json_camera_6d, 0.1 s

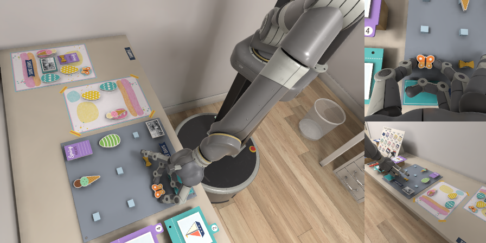R -66 214 809, -65 60 46, -42 -79 45, 41, tips 0 -33 176, 30 126 155, 0 30 178, -30 -25 119. Camera 1631, 18 -58 -80
{"arm": {"position": [-0.066, 0.214, 0.809], "rotation": [-0.633, -0.105, -0.767, -0.415, -0.790, 0.451], "gripper": 0.041, "thumb": [0.000, -0.033, 0.176], "index": [0.030, 0.126, 0.155], "middle": [0.000, 0.030, 0.178], "ring": [-0.030, -0.025, 0.119]}}

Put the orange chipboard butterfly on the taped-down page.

{"arm": {"position": [-0.066, 0.215, 0.810], "rotation": [-0.633, -0.104, -0.767, -0.415, -0.791, 0.450], "gripper": 0.043, "thumb": [0.000, -0.035, 0.177], "index": [0.030, 0.126, 0.155], "middle": [0.000, 0.031, 0.178], "ring": [-0.030, -0.025, 0.119]}}
